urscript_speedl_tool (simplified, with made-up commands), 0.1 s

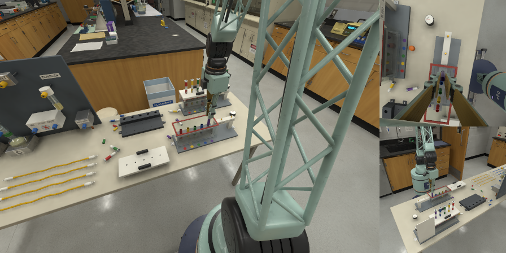R 110 509 603, 0 100 0, 33 0 -94, 14. Base. Camera 682, 0 71 70, 100 0 0

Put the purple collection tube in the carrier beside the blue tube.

speedl(in_tool([0.000, 0.000, 0.020, 0.00, 0.00, 0.00]), a=5)
rq_move(248)
set_base([0.000, 0.000, 0.00])
